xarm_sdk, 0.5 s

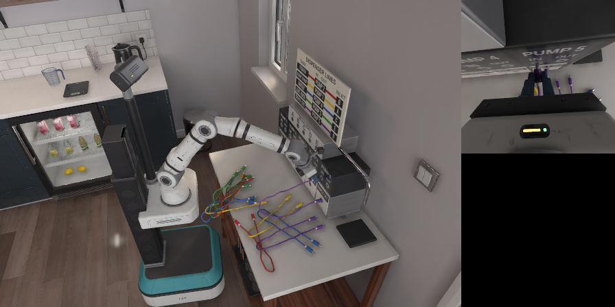R 723 -218 973, 50 9 -86, 15 -99 -1, 15. Base. Camera 279 -1244 1997, 6 78 -63, 99 -12 -6
arm.set_servo_cartesian([722.8, -218.3, 972.7, -179.2, -30.3, 8.2])
arm.set_gripper_position(114)
base.move(0.0, 0.0, 0.0)

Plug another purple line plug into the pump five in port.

arm.set_servo_cartesian([744.2, -214.8, 972.7, -179.2, -30.4, 8.2])
arm.set_gripper_position(0)
